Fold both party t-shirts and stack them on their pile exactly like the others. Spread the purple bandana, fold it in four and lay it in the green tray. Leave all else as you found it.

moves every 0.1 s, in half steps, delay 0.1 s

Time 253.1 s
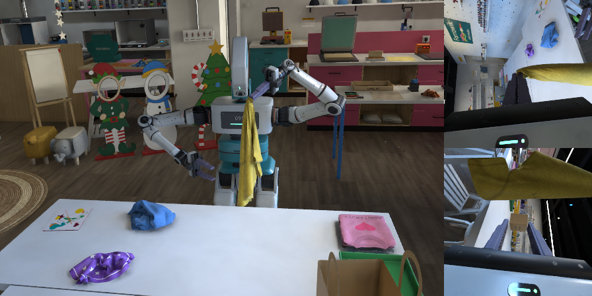C521 R481713711566504425499400493050e385673802 L529618703433539437507588547003e633637737

hold
hold
hold
hold
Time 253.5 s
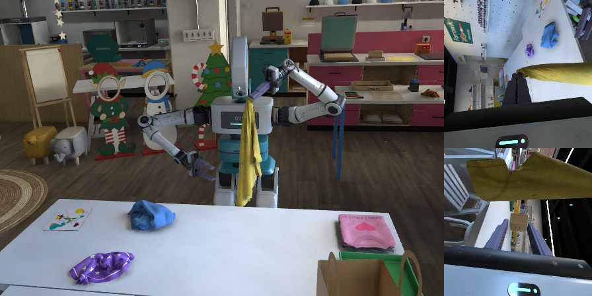C521 R481713711566504425499400493050e385673802 L529618703433539437507588547003e633637737

hold
hold
hold
hold
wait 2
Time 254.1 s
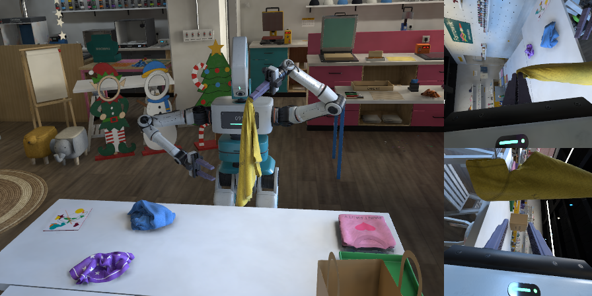C521 R481713711566504425499400493050e385673802 L529618703433539437507588547003e633637737

hold
hold
hold
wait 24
R500498500505500497500 L500500500500502500500
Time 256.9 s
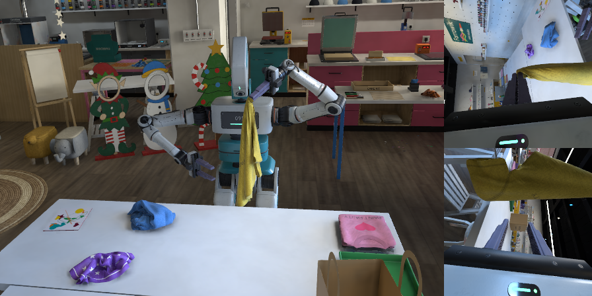C521 R481713711566504425499400493050e385673802 L529618703433539437507588547003e633637737

R503494500511500493500 L500498500500508500500
R504492501513498490500 L502498501500514500500
R504492501518498486497 L503500500500518500500
R506490499524500483500 L503498500499520502500
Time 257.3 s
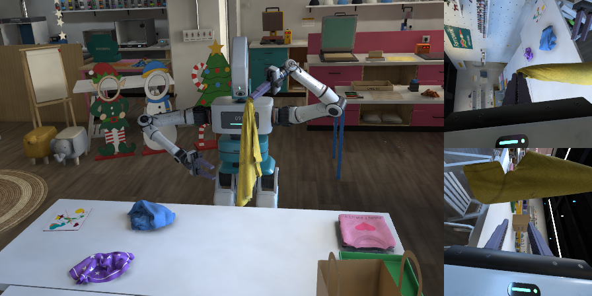C521 R481712711567506426493401485050e385672803 L529618703429539442511588546003e634639737

R507488501525500481500 L502498501499522502500
R507488501525498481500 L502498501500522500500
R507488501525498481500 L502498501500522500500
R507490501525498481500 L502500501500524500500
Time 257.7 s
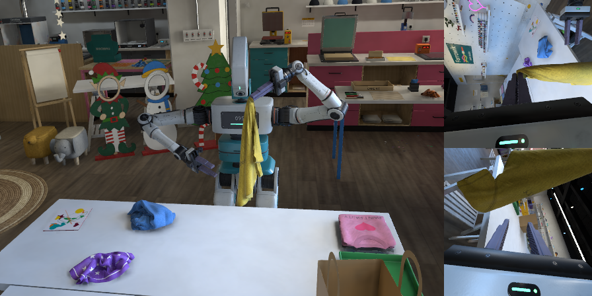C521 R483709711568511428479408467047e385671804 L530617703420539455518588544003e636644737

R510490500525498481500 L503500502500524500500e506516499
R510488500525498481500 L503500502500522500500
R509488502525498481497 L503498502500522500500
R507488501525500481500e499488494 L502500501500522500500
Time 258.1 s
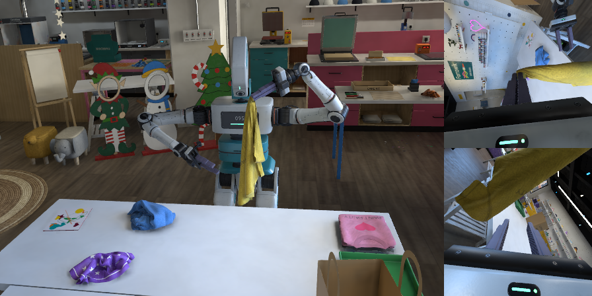C521 R485706711571514431467420450047e385670804 L530617703413539470526588539003e636648736

R508490499525500481500e501490493 L500500503500522500500
R510490500525500481500 L500500503500522500500
R510490500526502483500 L502498501500522500500
R512488501525502484500 L502498501500522500500
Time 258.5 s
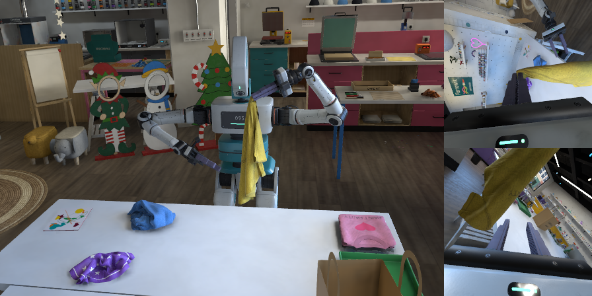C521 R487704711573517434456437436044e385668803 L531617704409539485532588535003e634650733

R512488501525500484500 L502500501500520500500
R513490500528500484497 L502500501500520500500
R513490500528502484500 L500500503500520500500
R513490500526502483500 L502500501500520500500
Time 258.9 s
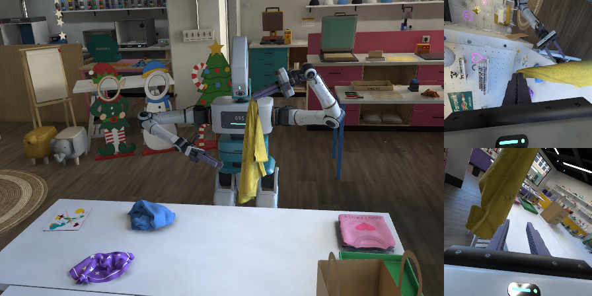C521 R489702711575520437449458425044e385668802 L531617704408539500537588529003e630651729

R513490500525502484500 L503498502500520500500
R513490500525502484500 L502498501500520500500
R514490501525502484500 L502500501500520500500
R513492503524502486500 L502500501500520500500
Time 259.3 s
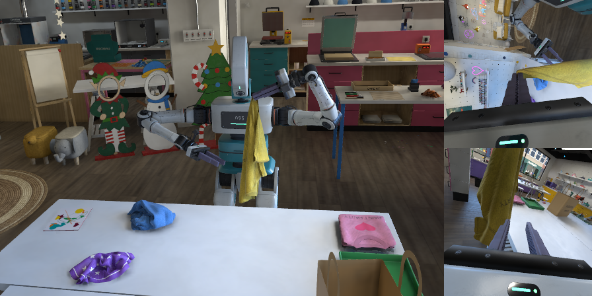C521 R492699711577523440443480420041e385665799 L531617704409539514541588523003e625652725

R512492501523502487500 L502500501500518500500
R510492500517500488500 L502500501500512500500
R506494499512500491500 L500500500500508500500e492494497
hold
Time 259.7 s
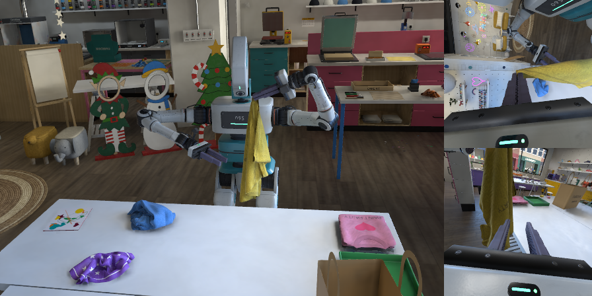C521 R495698711579524443442499419041e386663796 L532617704411539525544588518003e621651722

hold
hold
hold
hold
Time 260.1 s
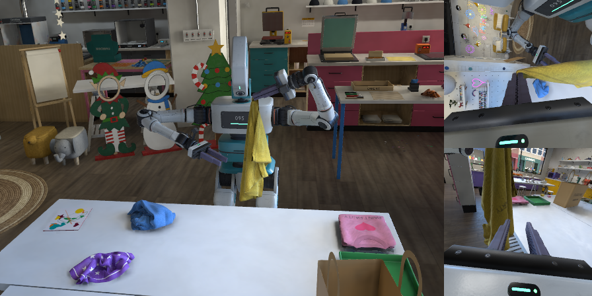C521 R495698711579524443442500419041e386663796 L532617705412539526544588517003e620651722

hold
hold
hold
hold
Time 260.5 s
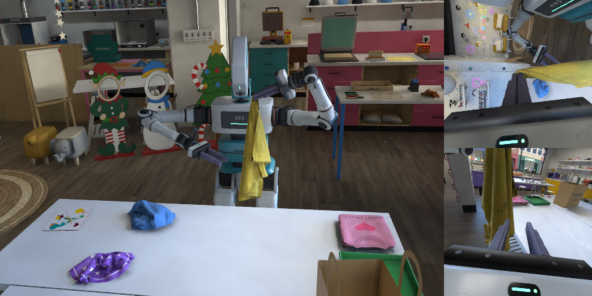C521 R495698711579524443442500419041e386663796 L532617705411539526544588517003e620651722

hold
hold
hold
hold
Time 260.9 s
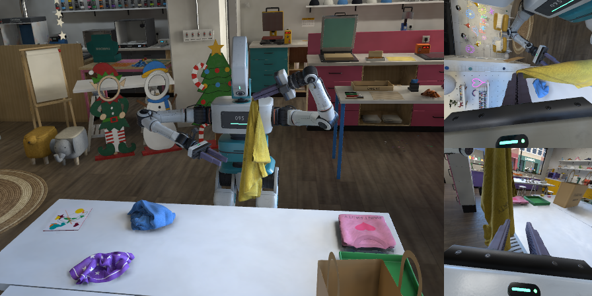C521 R495698711579524443442500419041e386663796 L532617705411539526544588517003e620651722

hold
hold
hold
hold
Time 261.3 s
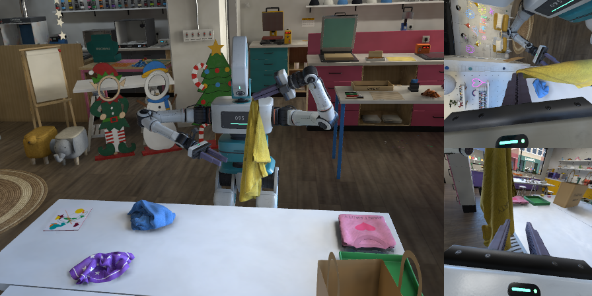C521 R495698711579524443442500419041e386663796 L532617705411539526544588517003e620651722

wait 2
R505494494500496500500
R507488485500492500500
R508482473500488500500
R512476466500484497500
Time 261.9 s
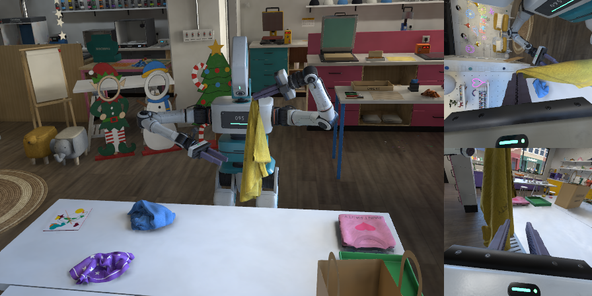C521 R495696710580524446444500417041e386665795 L532617705411539526544588517003e620651722

R517472462500482497500
R522468462498478499497 L500500500500502500500
R531470463497476498500
R537474466498476496500
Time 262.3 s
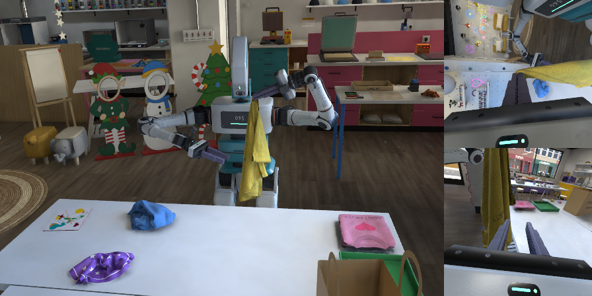C521 R499690701588523458457500410041e389672785 L532617705412539526544588517003e620651722

R545478472500474497500
R551484477500474497500
R554488479498476499500
R555492482498476499500
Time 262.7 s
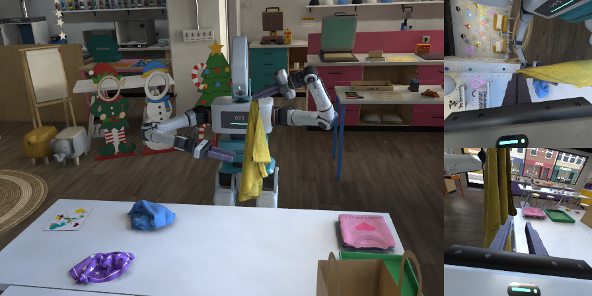C521 R509685695595521477476500403038e397676769 L532617705412539526544588517003e620650722

R555494485500478497500
R555498485501482498500
R557502489500490500500
R556504493
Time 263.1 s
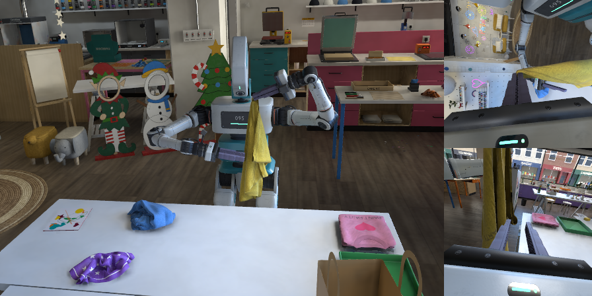C521 R521684691598519494493500400038e409678754 L532617705412539526544588517003e620650722

R551508497
R546510500
R536508503
R526506503
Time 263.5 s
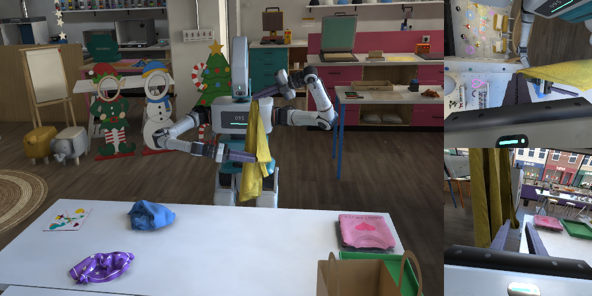C521 R533686690598519495495500400038e416678749 L532617705412539526544588517003e620651722

R513504503
hold
hold
R498500499500500500478
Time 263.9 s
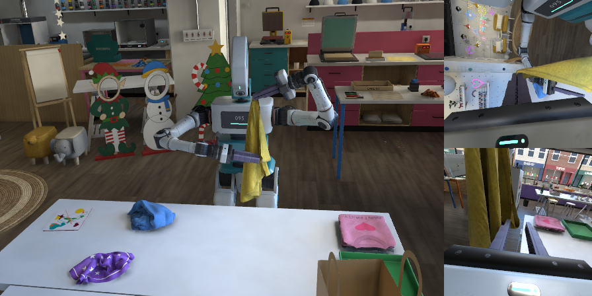C521 R536687691598519494494500400038e417678748 L532617705412539526544588517003e620651722

hold
hold
hold
R500500500500500500484
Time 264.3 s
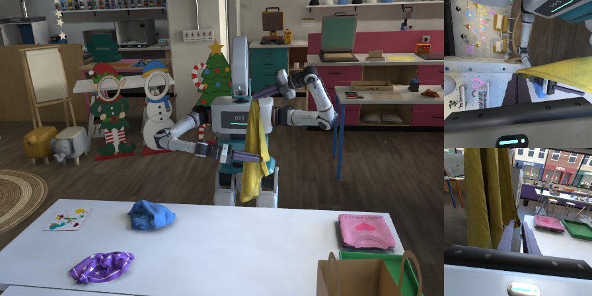C521 R536687690598519494494500400016e417678748 L532617705412539526544588517003e620651722

hold
hold
hold
hold
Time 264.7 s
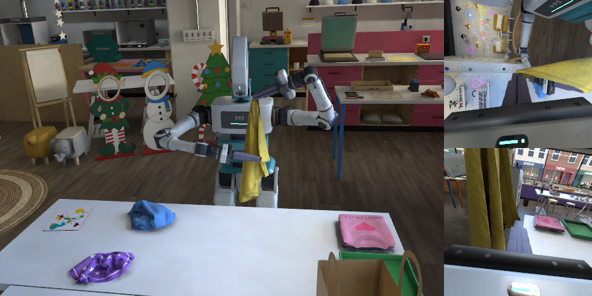C521 R536687690598519494494500400000e417678748 L532617705412539526544588517003e620651722

hold
hold
hold
hold
